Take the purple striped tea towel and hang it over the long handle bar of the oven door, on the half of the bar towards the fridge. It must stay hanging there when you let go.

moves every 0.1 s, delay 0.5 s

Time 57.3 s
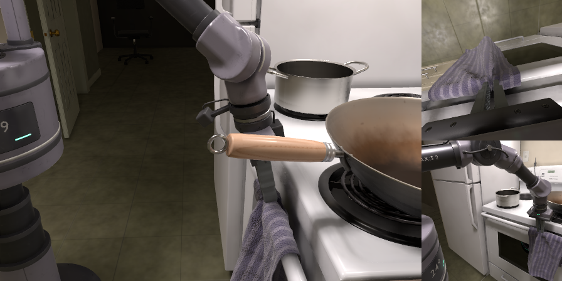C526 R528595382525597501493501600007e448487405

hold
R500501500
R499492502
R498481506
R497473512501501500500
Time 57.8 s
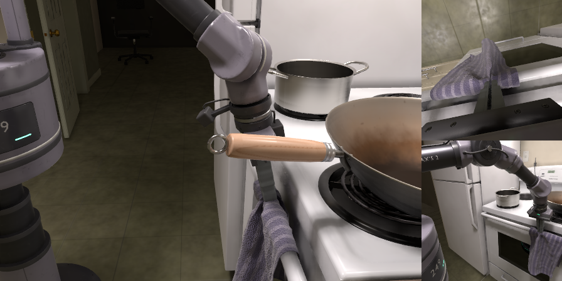C526 R528595382524597501493501600004e448488405

R497473519
R497480529501500500500
R498487538
R498494545500500500500
R498499548500500499500
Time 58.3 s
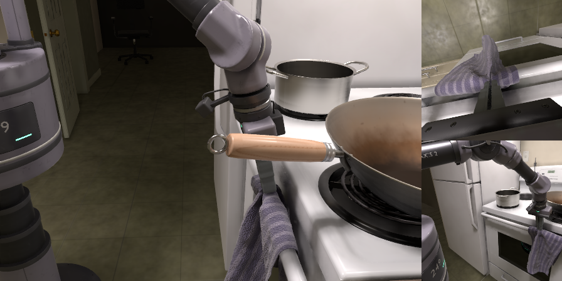C526 R527590384524597501494501600004e447483405

R498500550
R497501550
R498501550
R498501550
R498500550501500499500
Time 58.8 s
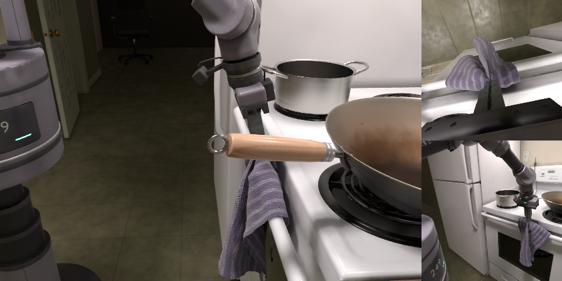C526 R526582403526597501494500600004e446470415

R498500551
R498501550
R498502549
R498505542
R499508535500499499500
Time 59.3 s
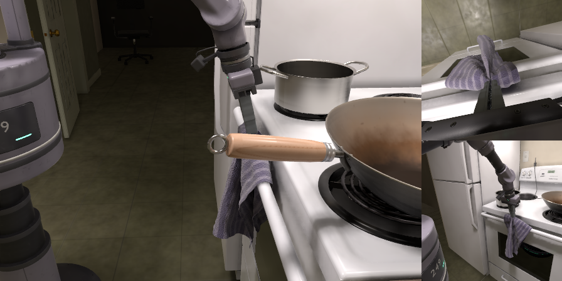C526 R524583431526596501494500600004e446465430

R501514527
R501519521501500500520
R501520514501500500500
R501518508
R501511504
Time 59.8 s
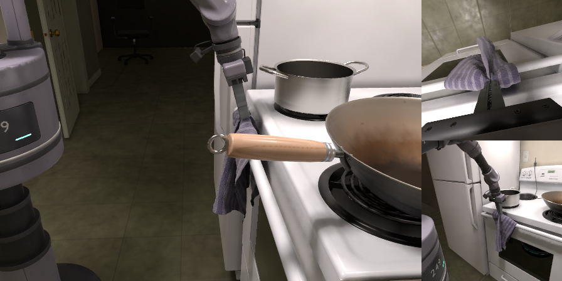C526 R523584456527596501495500600004e445465445

hold
hold
hold
hold
hold
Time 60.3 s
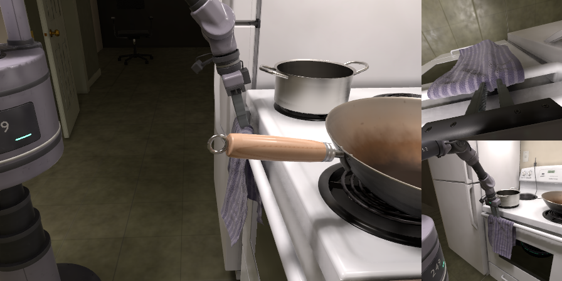C526 R524594465527596502494500600024e447473451

hold
R497491500500500500506
R494481499500500500533
R490471498
R487465497500500500540
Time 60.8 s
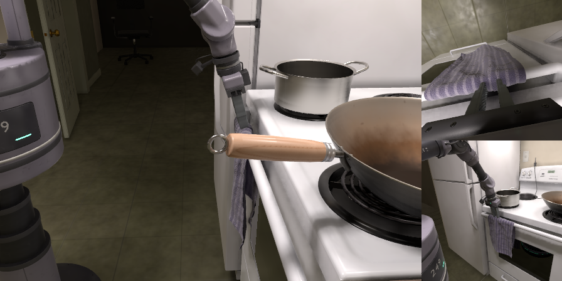C526 R524594465528596502494500600024e448474451

R485462495500500500528
R484464493500500501536
R487471494
R491480496
R495490498
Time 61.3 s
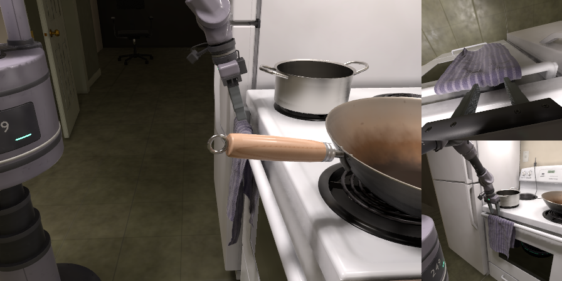C526 R520584465528596502494500600066e445467451

hold
hold
hold
hold
hold
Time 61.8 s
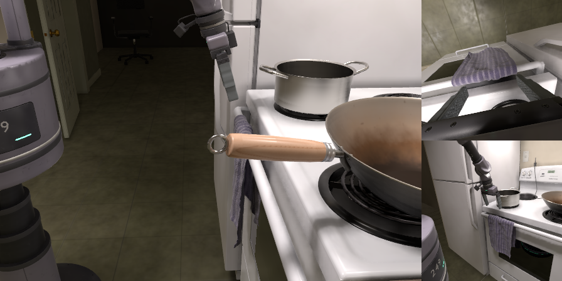C526 R514569462528596502494499600110e436451448

hold
hold
hold
hold
hold
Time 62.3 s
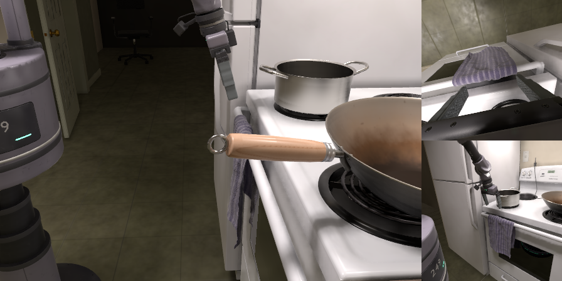C526 R513569462528596502494500600110e436450448

hold
hold
hold
hold
hold
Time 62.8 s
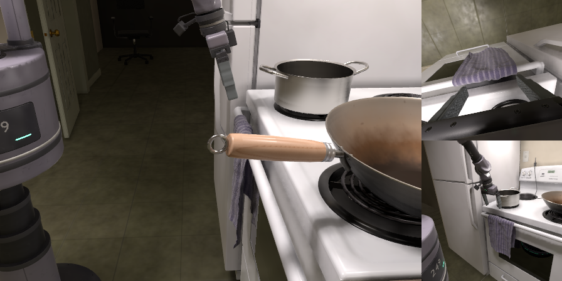C526 R513569462528596502494500600110e436450448

hold
hold
hold
hold
hold
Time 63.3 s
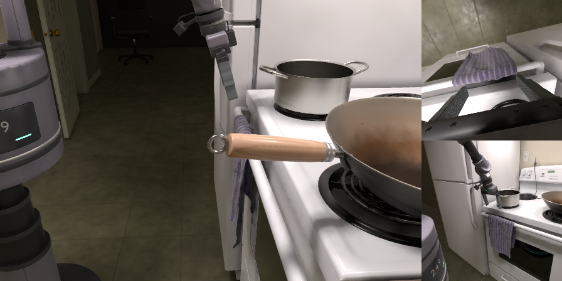C526 R513569462528596502494500600110e436450448

hold
hold
hold
hold
hold
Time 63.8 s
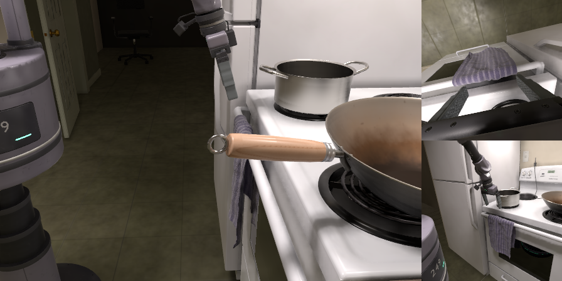C526 R513569462528596502494500600110e436450448

done
